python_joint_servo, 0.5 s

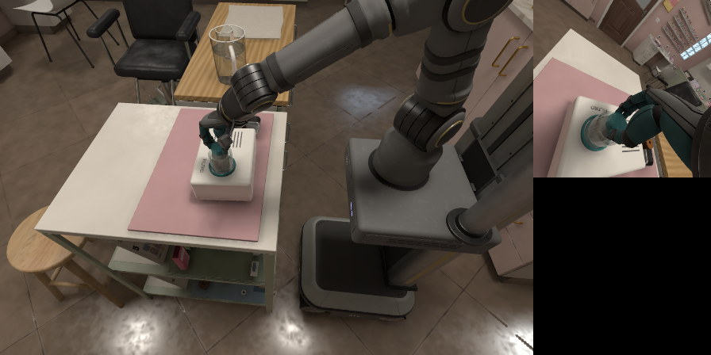R joints -37 11 -24 112 -35 35 68, 506 53 166, 0 1 -100, 87 -49 -1, 26, tips 12 20 104, 20 59 105, 6 59 106. Torso joints 498. Base. Camera 346 464 619, 7 -59 -80, -99 -10 -1
arm.servo_j([-0.638, 0.186, -0.416, 1.959, -0.612, 0.612, 1.195])
arm.gripper.move(0.026)
arm.move_thumb(0.012, 0.020, 0.104)
arm.move_index(0.020, 0.059, 0.105)
arm.move_middle(0.006, 0.059, 0.106)
torso.move(0.498)
base.move(0.000, 0.000, 0.000)

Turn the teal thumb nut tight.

arm.servo_j([-0.691, 0.654, -0.531, 1.345, -0.285, 1.468, 2.007])
arm.gripper.move(0.011)
arm.move_thumb(0.015, 0.052, 0.091)
arm.move_index(0.018, 0.043, 0.100)
arm.move_middle(0.005, 0.042, 0.098)
